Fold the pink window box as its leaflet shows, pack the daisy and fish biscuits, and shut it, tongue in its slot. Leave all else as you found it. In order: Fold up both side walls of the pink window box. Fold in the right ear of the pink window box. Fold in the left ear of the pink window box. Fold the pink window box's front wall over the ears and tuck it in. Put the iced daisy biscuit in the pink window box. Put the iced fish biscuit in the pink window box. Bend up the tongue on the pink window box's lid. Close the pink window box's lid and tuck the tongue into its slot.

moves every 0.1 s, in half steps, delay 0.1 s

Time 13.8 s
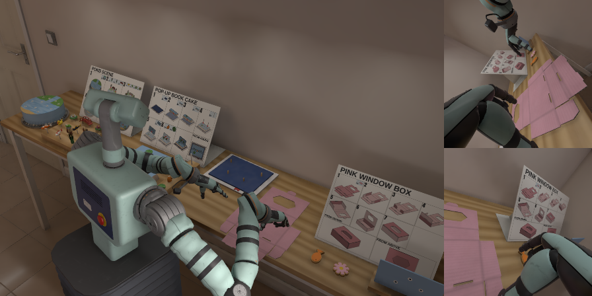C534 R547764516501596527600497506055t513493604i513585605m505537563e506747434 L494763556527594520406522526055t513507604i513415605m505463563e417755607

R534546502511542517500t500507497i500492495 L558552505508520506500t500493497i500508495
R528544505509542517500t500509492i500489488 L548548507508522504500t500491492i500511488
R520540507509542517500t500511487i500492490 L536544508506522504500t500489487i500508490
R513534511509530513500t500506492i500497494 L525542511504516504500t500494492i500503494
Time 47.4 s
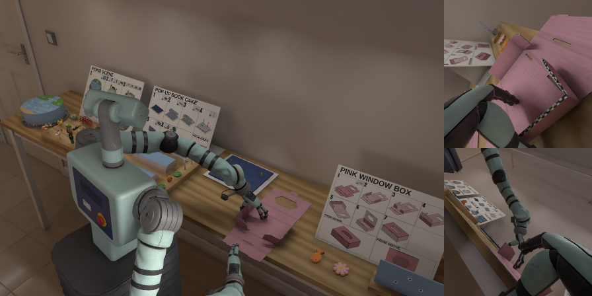C534 R508789502509564576508423564081t513490603i518589604m503590605e436772436 L529789563501598518411493546081t513510602i517417606m504409605e445721594

Lt499500501i502509501m500501500
Lt500500501
Li503509502
Li503510502
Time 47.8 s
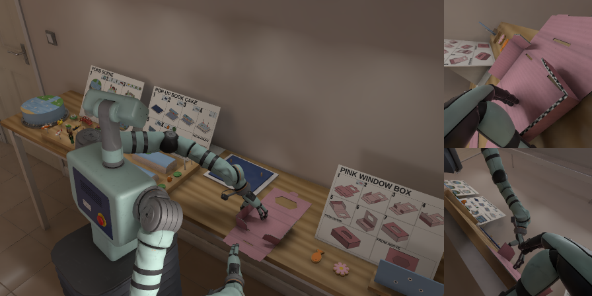C534 R508789502509564576508423564081t513490603i518589604m503590605e436772436 L529789563501598518411493546081t512511603i517417605m504410605e445721594

hold
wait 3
R500522508504498500500t500510502i500495501m500495500e510502497 Lt501499500i503509502
R501548516508498500500t500513502i500490501m500489500e520508507 Lt501498500
R507552522510498499500t500517501i500488501m500488500e521518523
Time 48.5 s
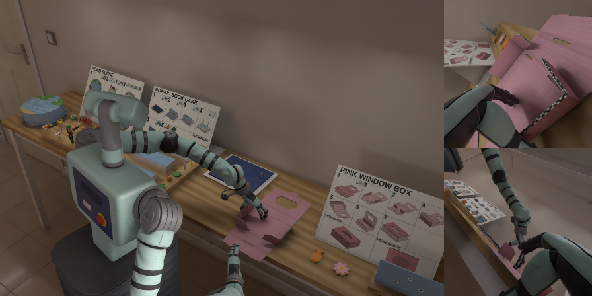C534 R509791503509563577507422563081t513492603i518588605m503589605e437772435 L529789563501598518411493545081t513510603i517417606m504410605e445721594

R511546529510496499500t500512500i500488500m500488500 Lt500498500
R514538535t499511500i500489500m500488500 Lt499501500
R518526541i500489500m500488500
R520506537t500506500i500499500m500499500 Li502508501
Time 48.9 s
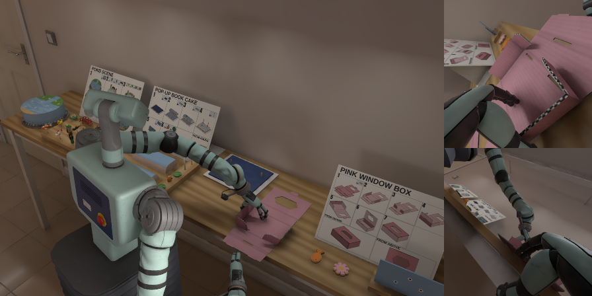C534 R511802509507557582505418557052t513508605i517572605m503573605e443776441 L529789563501598518411493545081t513509603i518417606m504410605e445721594

R520486531t501517497i500493499m500499499 Lt500501500i503507501
R517462527500500500500t502528492i500485497m499498499
R513442523502500500500t500497500i500498500m499503501 Li505505501
R517436523504500500500m499507503
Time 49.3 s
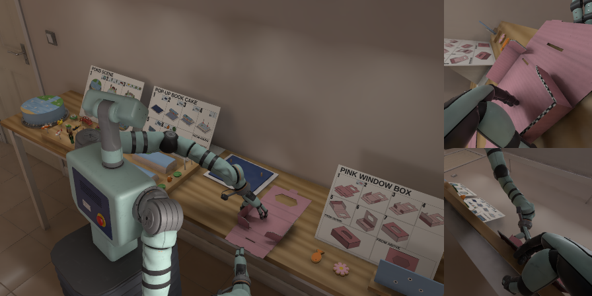C534 R515798515508556582505417556016t514530601i517559604m504558602e447778444 L529789563501598519411493545081t512511603i516419606m504410605e445721594

R521438525506500500500t499485503i500505501 L494510498
R528444530508500500500t500488501i500506500m498513502 Lt501499500i506505501
R532452530508500500500t500497500i500501500m498507501 Lt501498500
R535462526t500493500i500506500m498512500
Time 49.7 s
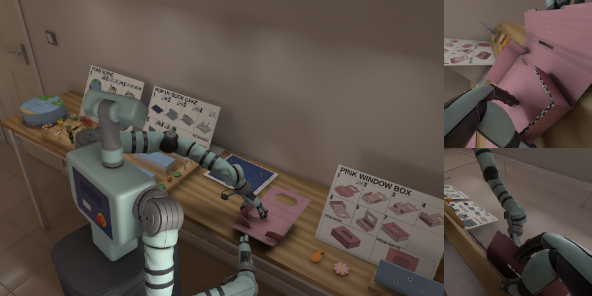C534 R520785520507552585504414551042t513513604i517566605m504568606e453779445 L529789563501598519411493545081t513511603i516419606m504410605e445721594

R533472522502502500500t500495500i500505500m498510500 Lt500498500i506506501
R531480522t500495500m499509499 Lt500497501
R529484524 Lt500497501
R525488521498500500500 Lt500496501
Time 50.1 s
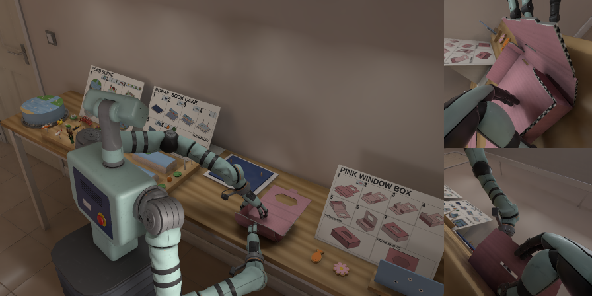C534 R527781525508550586505414550053t513508604i518571605m503576606e459779447 L530789564501598519411493545081t513509603i517419606m504410605e445721594

R521492517496500500500m500501500 Li505507501
R512496509 Lt500499500
Rm500498500
Li505508502
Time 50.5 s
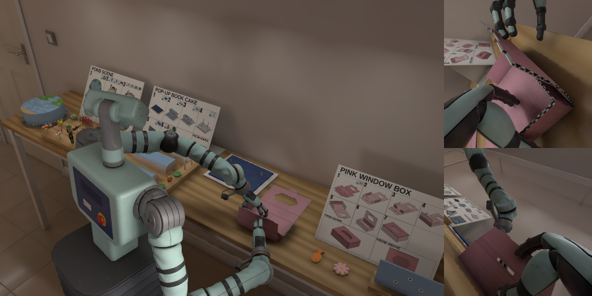C534 R531779528508552585505414552055t513507604i518572605m503577605e464780448 L530789564502598519411493545078t514506604i517419606m504410605e445721594

Rm500497501
R500498502m500497501
Rm500497501 Li506506501
Rm500497500
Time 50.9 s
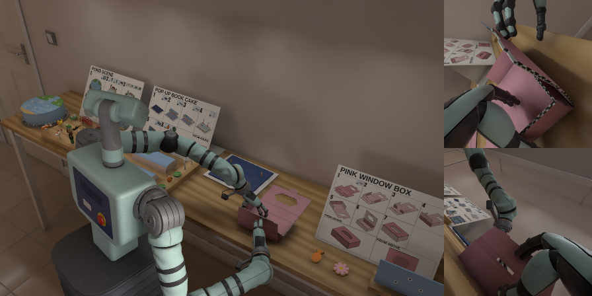C534 R531779528508552585505414551053t513507604i518572605m503574605e464780449 L530789564502598519411493545078t514506604i517420607m504410605e445721594

Li506505500
hold
R498498500 Li506504500
Li506505501
